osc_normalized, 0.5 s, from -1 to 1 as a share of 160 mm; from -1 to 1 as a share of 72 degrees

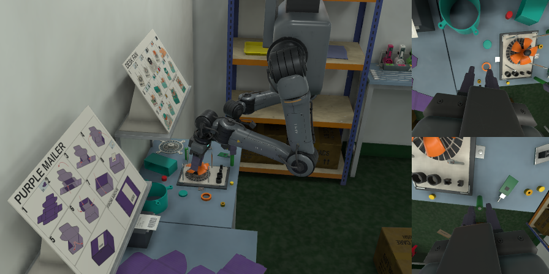R 232 -122 83, 0 0 -100, 31 -95 0, 27. L 347 165 185, 21 -5 -98, -25 -97 0, 28. Base. Camera 101 1527 1134, 13 -85 -51, -99 -15 0

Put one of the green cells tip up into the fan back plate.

[-0.006, 0.012, -0.060, 0.000, 0.000, 0.000, 0.43, -0.002, -0.003, 0.002, 0.000, 0.000, 0.000, 0.41, 0.000, 0.000, 0.000]
